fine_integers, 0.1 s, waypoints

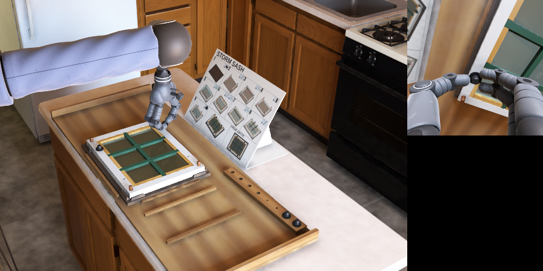R 806 -26 80, 0 0 -100, -95 -30 0, 17, tips 0 -21 158, 15 18 161, -15 18 160. Base. Camera -60 -1521 1150, 48 69 -54, 82 -57 1
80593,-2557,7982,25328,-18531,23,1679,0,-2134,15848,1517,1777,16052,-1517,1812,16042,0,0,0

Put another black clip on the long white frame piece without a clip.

80251,-402,7145,25311,-18545,-10,233,0,-1563,15575,1517,1349,15823,-1517,1333,15840,1,10,3
